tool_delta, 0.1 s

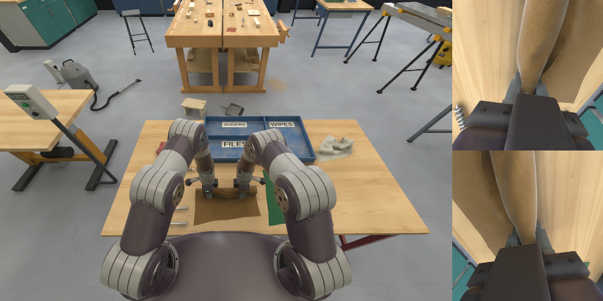R 81 853 385, 0 100 -9, -3 9 100, 32. L -84 851 383, 0 100 -9, 2 -9 -100, 28. Base. Head 0 52. Camera 1668, 0 79 61, 100 0 0

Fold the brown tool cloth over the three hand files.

R500502500499500502493 L500502502499500501493 B500500500
